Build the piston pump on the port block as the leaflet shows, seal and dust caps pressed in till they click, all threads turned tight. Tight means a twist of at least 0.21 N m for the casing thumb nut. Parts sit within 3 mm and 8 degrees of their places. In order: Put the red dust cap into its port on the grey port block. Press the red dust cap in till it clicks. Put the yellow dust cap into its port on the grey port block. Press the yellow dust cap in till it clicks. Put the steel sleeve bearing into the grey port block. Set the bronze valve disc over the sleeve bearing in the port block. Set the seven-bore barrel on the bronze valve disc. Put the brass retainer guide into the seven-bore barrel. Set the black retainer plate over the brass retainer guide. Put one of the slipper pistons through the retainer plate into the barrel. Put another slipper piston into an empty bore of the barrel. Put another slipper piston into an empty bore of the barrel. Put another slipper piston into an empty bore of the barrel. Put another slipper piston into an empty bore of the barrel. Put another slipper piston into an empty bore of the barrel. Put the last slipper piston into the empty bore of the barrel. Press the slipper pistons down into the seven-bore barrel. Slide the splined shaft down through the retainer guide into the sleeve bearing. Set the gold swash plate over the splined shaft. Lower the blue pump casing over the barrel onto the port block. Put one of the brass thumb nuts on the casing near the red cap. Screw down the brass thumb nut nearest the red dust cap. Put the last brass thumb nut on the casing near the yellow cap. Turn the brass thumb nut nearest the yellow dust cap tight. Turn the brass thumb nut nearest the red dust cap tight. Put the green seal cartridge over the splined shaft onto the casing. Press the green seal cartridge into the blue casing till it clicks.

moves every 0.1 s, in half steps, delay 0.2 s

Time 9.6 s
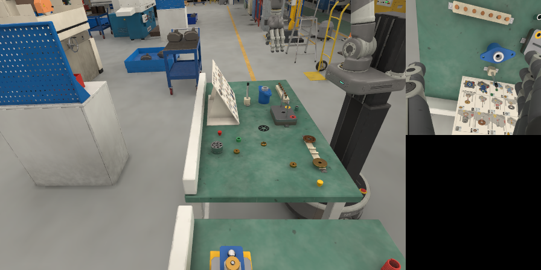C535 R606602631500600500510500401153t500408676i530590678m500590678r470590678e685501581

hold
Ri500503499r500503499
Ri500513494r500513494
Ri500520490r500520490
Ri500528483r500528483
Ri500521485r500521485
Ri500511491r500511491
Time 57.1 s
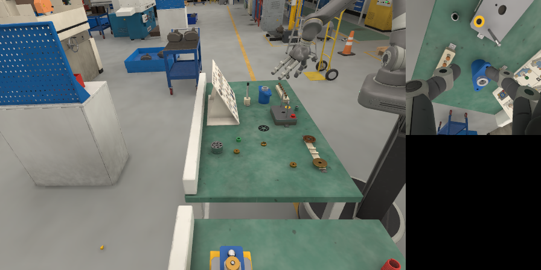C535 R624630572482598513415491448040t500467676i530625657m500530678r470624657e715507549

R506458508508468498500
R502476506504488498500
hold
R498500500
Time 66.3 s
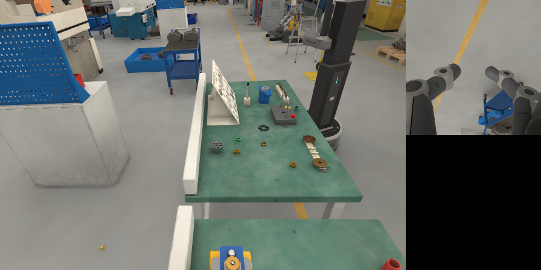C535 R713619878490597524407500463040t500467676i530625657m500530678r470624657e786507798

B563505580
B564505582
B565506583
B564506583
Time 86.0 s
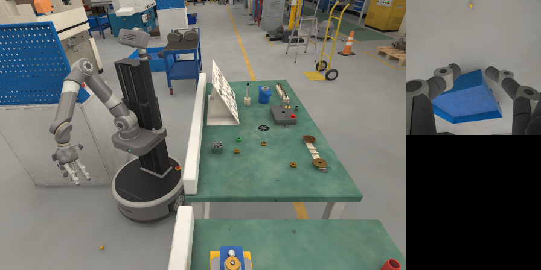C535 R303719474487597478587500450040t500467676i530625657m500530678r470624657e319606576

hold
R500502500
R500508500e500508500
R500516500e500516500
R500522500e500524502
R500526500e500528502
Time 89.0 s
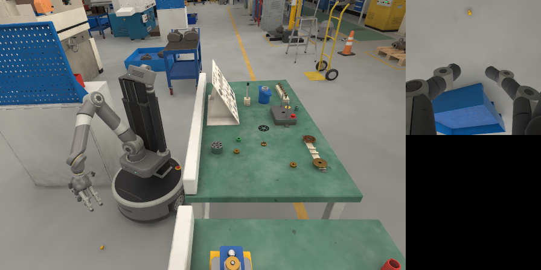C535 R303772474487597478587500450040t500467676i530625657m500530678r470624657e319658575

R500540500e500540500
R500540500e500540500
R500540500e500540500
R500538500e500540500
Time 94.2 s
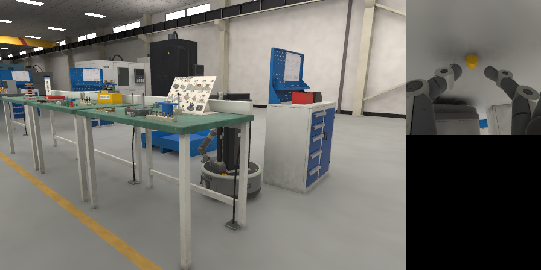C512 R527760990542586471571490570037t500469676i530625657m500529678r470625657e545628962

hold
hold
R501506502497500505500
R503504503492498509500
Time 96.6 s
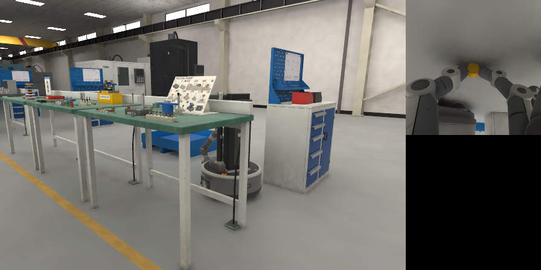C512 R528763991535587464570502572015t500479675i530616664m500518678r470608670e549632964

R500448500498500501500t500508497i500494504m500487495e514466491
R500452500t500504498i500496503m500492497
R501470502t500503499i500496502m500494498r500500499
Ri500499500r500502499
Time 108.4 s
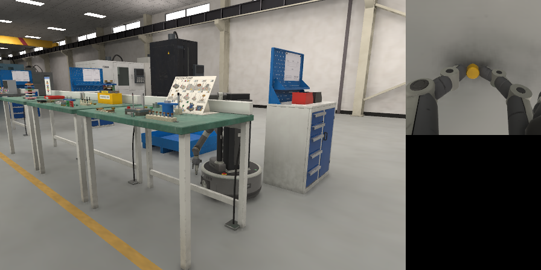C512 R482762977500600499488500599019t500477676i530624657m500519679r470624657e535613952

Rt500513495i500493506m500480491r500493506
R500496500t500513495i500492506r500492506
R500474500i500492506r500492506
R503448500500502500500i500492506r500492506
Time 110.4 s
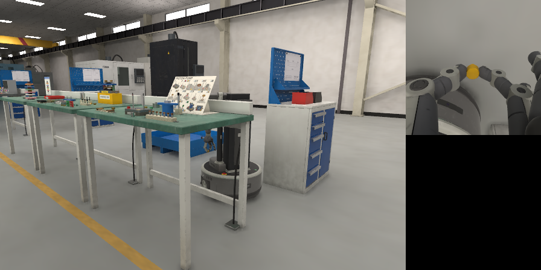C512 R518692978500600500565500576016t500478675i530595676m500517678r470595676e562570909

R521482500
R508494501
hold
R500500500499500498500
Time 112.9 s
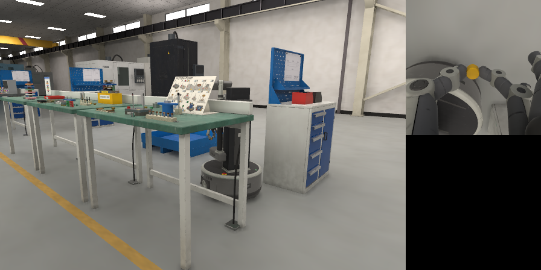C512 R525656978500600500569500572016t500478675i530595676m500517678r470595676e564539900

R500462500e500460500
R500460500e500460500
R500458500e500460500
R500460500e500460500
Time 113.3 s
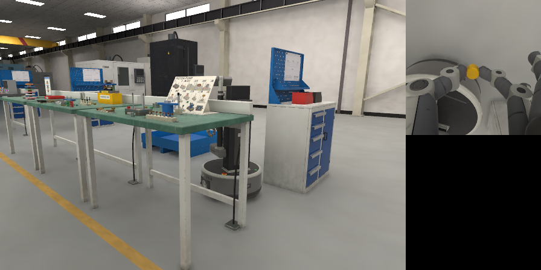C512 R525647978500600500569500572016t500478675i530595676m500517678r470595676e564531900

R500462500e501460502
R500462500e500460503
R500458500e500458500
R500458500e500458500
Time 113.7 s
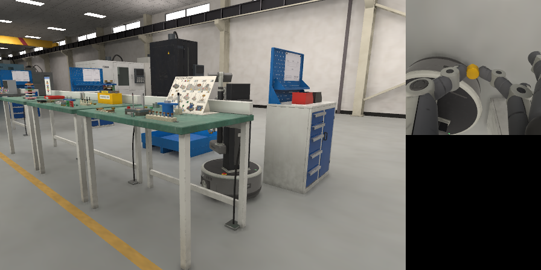C512 R525638978500600500569500572016t500478675i530595676m500517678r470595676e564522900

R500456500e499458498
R500458500e500458500
R500460500e501458502
R501460502e500458500
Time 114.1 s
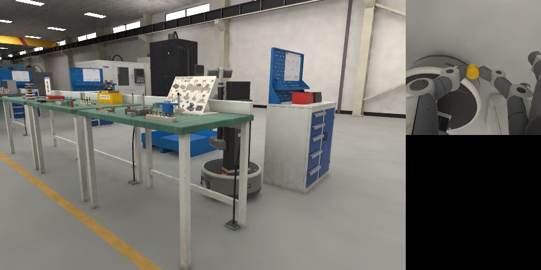C512 R525629978500600500569500572016t500478675i530595676m500517678r470595676e564512900

R500460500e500460500
R500458500e500460500
R500460500e500460500
R500458500e500460500
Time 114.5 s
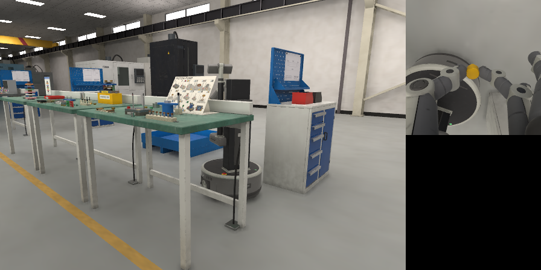C512 R525620978500600500569500572016t500478675i530595676m500517678r470595676e564503900

R500458500e500460500
R500460500e500460500
R500462500e500460500
R500462500e500460500
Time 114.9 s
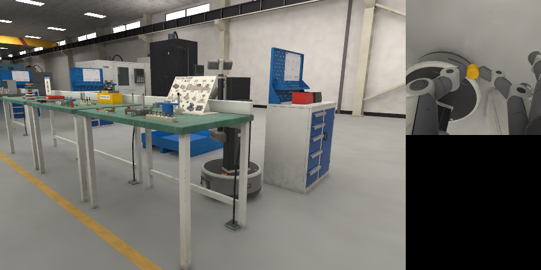C512 R525611978500600500569500572016t500478675i530595676m500517678r470595676e564494900

R500460500e500460500
R500460500e500460500
R500460500e500460500
R500460500e500460500
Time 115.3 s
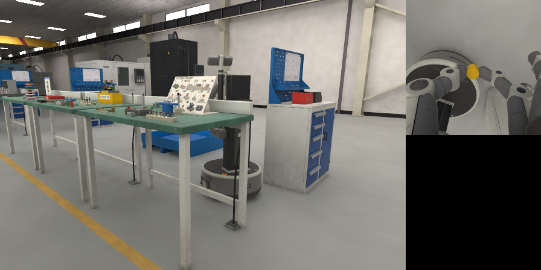C512 R525602978500600500569500572016t500478675i530595676m500517678r470595676e564486900

R500460500e500460500
R500460500e500460500
R500464500e500460503
R500470500e501460507
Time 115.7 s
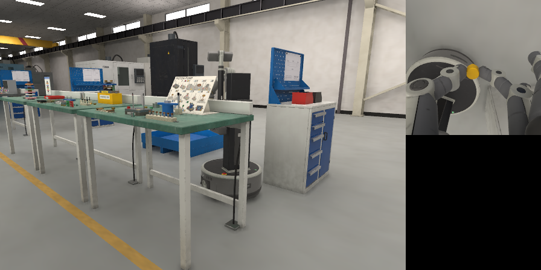C512 R525593978500600500569500572016t500478675i530595676m500517678r470595676e564477900

R500476500e502468506
R500482500e501478502
R500488500e499488498
R500492500
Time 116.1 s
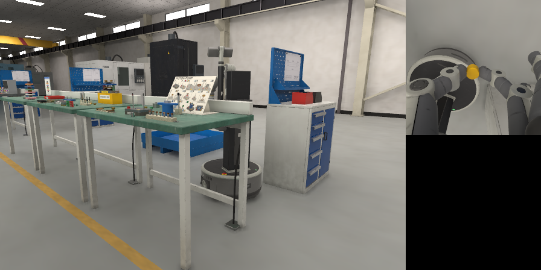C512 R525587978500600500569500572016t500478675i530595676m500517678r470595676e564469901

hold
hold
hold
hold
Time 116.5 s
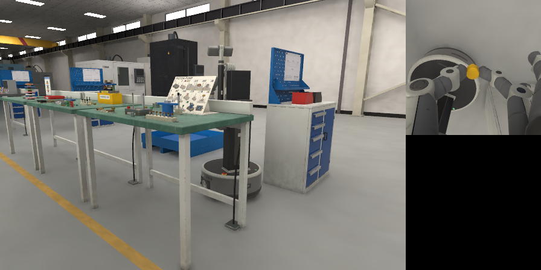C512 R525585978500600500569500572016t500478675i530595676m500517678r470595676e564467901

R500494500e500494500
R500486500e500486500
R500480500e501480502
R500476500e501474502
R500468500e500468500
R500462500e500462500
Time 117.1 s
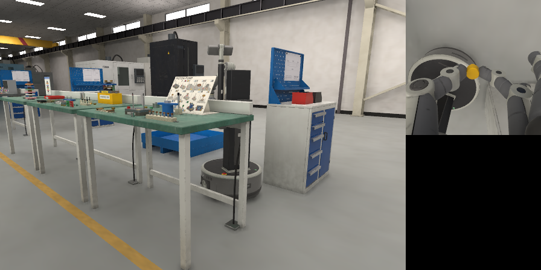C512 R525582978500600500569500572016t500478675i530595676m500517678r470595676e564464901

R500456500e500458497
R500452500e499458496
R500448500e499458493
R500454500e500460497
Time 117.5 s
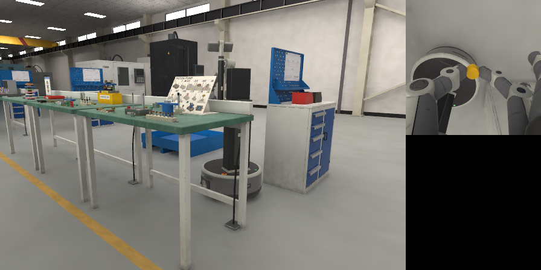C512 R525574978500600500569500572016t500478675i530595676m500517678r470595676e564456901

R500462500e501460502
R500460500e500460500
R500460500e500460500
R500460500e500460500
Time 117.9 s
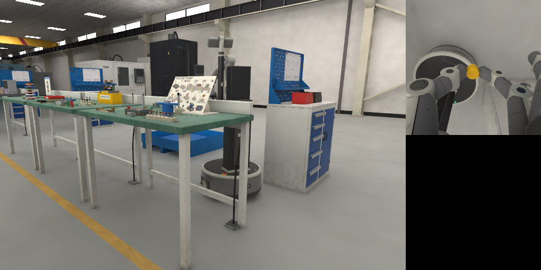C512 R525564978500600500569500572016t500478675i530595676m500517678r470595676e564447900

R500460500e500460500
R500460500e500460500
R500460500e500460500
R500460500e500460500
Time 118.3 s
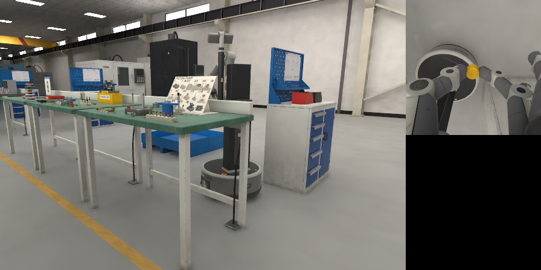C512 R525555978500600500569500572016t500478675i530595676m500517678r470595676e564439900

R500462500e500460500
R500462500e501460502
R500458500e500460500
R500458500e499460498
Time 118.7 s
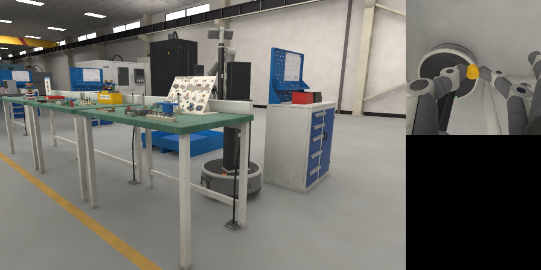C512 R525546978500600500569500572016t500478675i530595676m500517678r470595676e564430900

R500460500e500460500
R500460500e501460502
R500460500e501460502
R500462500e500460500
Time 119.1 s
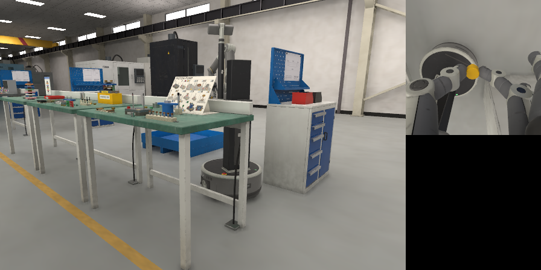C512 R525537978500600500569500572016t500478675i530595676m500517678r470595676e564421900

R500462500e500460500
R500458500e499460498
R500458500e500460500
R500462500e501460502
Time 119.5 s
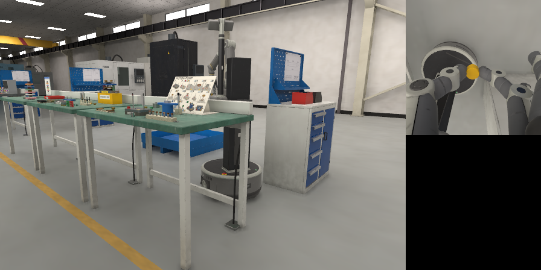C512 R525529978500600500569500572016t500478675i530595676m500517678r470595676e564412900

R500460500e500460500
R500460500e500460500
R500460500e500460500
R500462500e500460500
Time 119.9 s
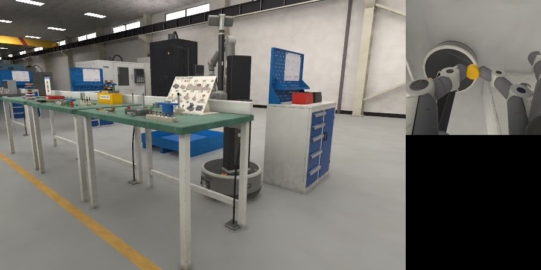C512 R525520978500600500569500572016t500478675i530595676m500517678r470595676e564403900

R500462500e500460500
R502458499e502460499
R500458500e502460499
R500462500e500460500
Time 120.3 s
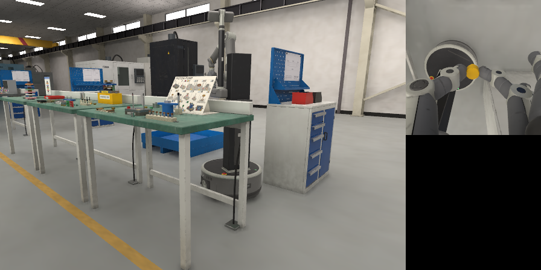C512 R525511978500600500569500572016t500478675i530595676m500517678r470595676e564395900

R500462500e498460501
R500460500e500460500
R500458500e500460500
R500460500e500460500
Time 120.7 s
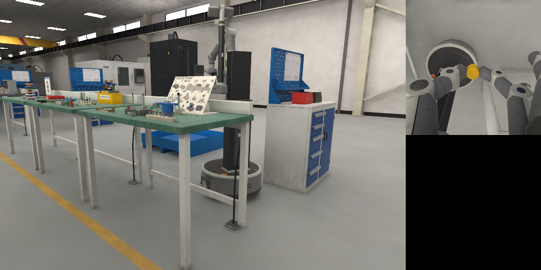C512 R525502978500600500569500572016t500478675i530595676m500517678r470595676e564386900

R500460500e500460500
R500464500e501460502
R500470500e501462504
R500476500e501468507
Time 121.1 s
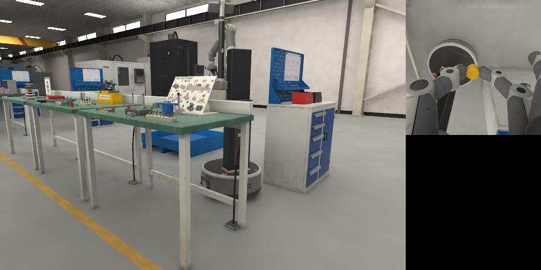C512 R525493978500600500569500572016t500478675i530595676m500517678r470595676e564377900

R500482500e500478503
R502488499e500488500
hold
R500498500
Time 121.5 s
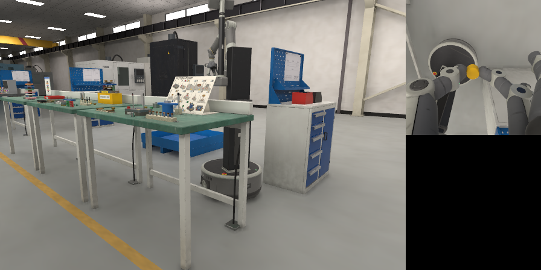C512 R525488978500600500569500572016t500478675i530595676m500517678r470595676e564370901

hold
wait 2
Rt500513495m500481493 B499500501
B495500509
B488500523
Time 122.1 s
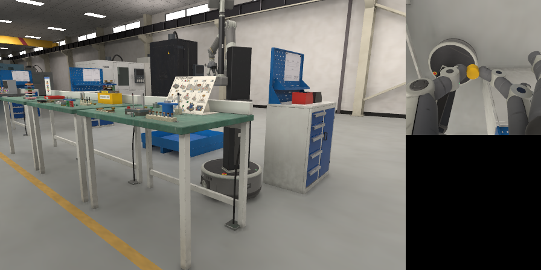C512 R525488978500600500569500572016t500478675i530595676m500517678r470595676e564369901

B480499538
R499496496 B474499551
R497498497 B469498560
B465498567
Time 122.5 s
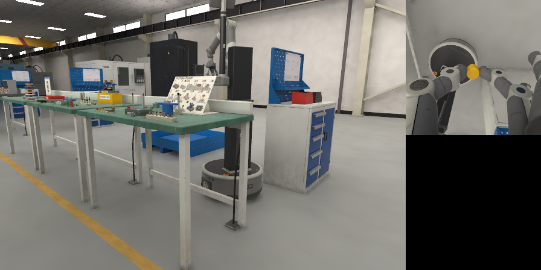C512 R519488970500600500564500577016t500478675i530595676m500518678r470595676e564369896

B462498570
B462498570
R502498499 B464498568
B468498561
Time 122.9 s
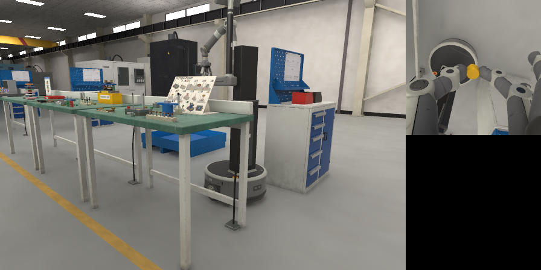C512 R505488944500600500548500588016t500478675i530595676m500518678r470595676e563370881

B473498552
B480499539
R501500504 B487499523
B494499509
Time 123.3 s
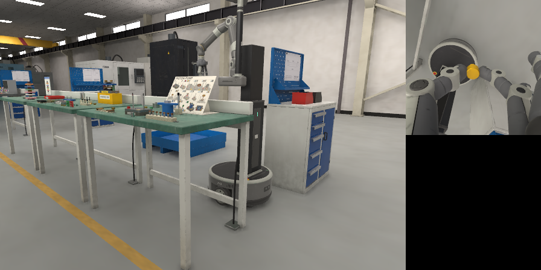C512 R496487917500600500530500595016t500478675i530595676m500518678r470595676e565369866

R501502504498500501500 B492499501
B481499499
B467500499
B455500498
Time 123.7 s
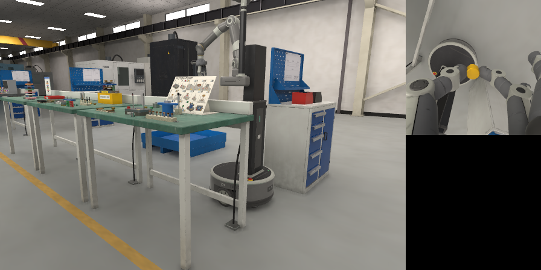C512 R495488911500600500526500597016t500478675i530595676m500518678r470595676e567369862

B447500499
B441500500
B439500499
R502498499 B441500499
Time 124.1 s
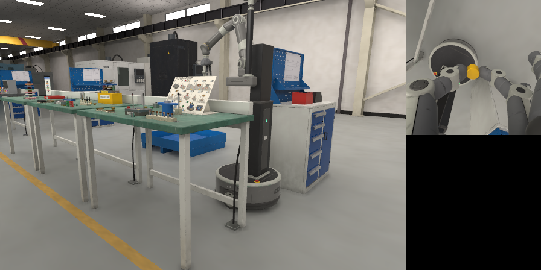C512 R510488898500600500526500597016t500478675i530595676m500518678r470595676e581369850

B446500500
B453500500
B465500500
B478500500
